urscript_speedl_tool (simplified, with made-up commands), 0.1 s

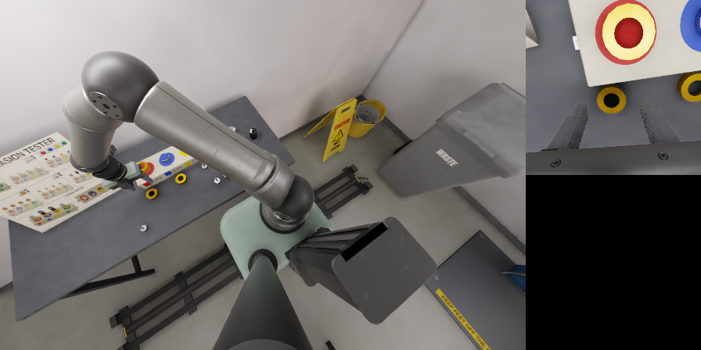R -488 666 225, 0 100 0, 88 0 47, 60. Base. Camera 754, 0 93 37, 100 0 0

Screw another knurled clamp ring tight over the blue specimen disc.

speedl(in_tool([-0.041, -0.012, 0.039, 0.00, 0.01, -0.97]), a=5)
rq_move(117)
set_base([0.000, 0.000, 0.00])
